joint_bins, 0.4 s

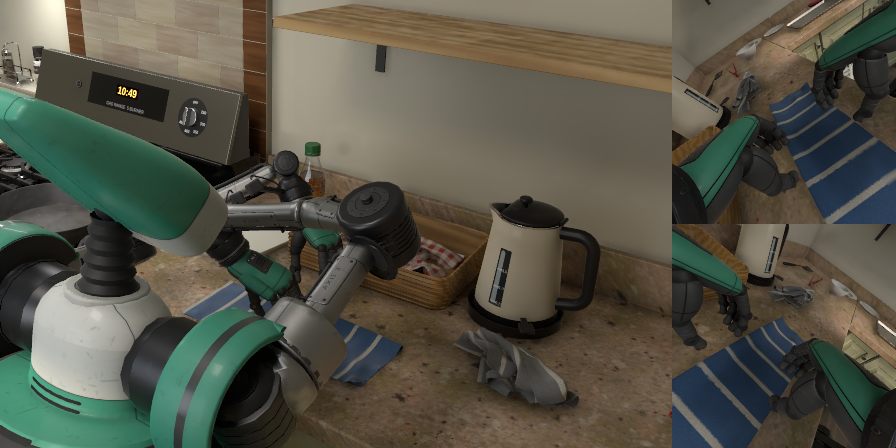R joints 126 8 -102 108 -84 111 -10, 408 -2 978, 17 2 -98, 28 -96 3, 41, tips 15 19 124, 21 75 126, 4 75 125, -12 76 122, -28 78 109. L joints 84 18 -52 68 99 -96 -45, 532 15 979, -19 0 -98, 13 99 -3, 41, tips 14 -19 124, 21 -75 125, 4 -75 125, -13 -75 122, -27 -78 109. Torso joints 201. Base. Camera -441 -633 1638, 78 47 -42, 54 -84 4

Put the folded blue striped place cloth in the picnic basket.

137 117 118 116 144 121 139 110 128 128 128 128 128 128 128 128 128 128 128 128 128 128 128 129 122 125 124 130 122 116 109 128 128 128 128 128 128 128 128 128 128 128 128 128 128 128 127 128 128 128
